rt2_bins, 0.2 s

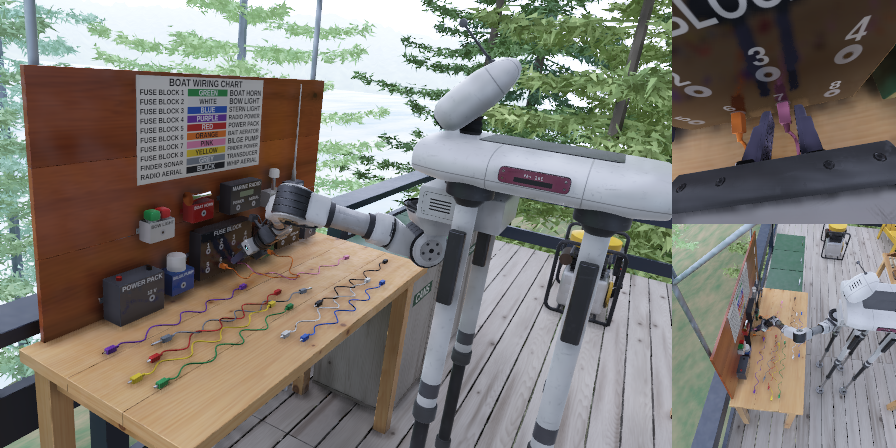R 880 -38 68, 71 -1 -70, -2 -100 -1, 26. Base. Camera -141 1242 732, 44 -85 -30, -87 -49 11

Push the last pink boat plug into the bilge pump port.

0 116 126 144 128 128 122 195 128 128 128
